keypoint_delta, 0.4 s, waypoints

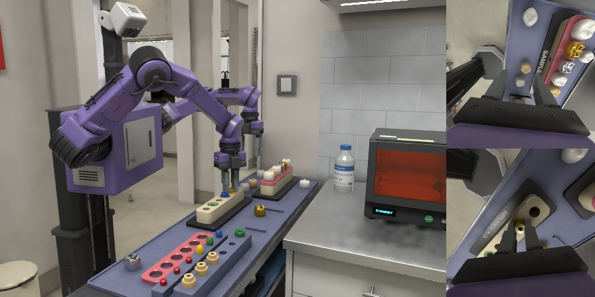R 20 377 1145, 0 100 0, 90 0 43, 21. L 98 307 1369, 0 100 0, 89 0 -45, 55. Base. Camera 445, 0 21 98, 100 1 0

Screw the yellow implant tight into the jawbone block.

R500499499487501494514501507 L500499500 B500500500
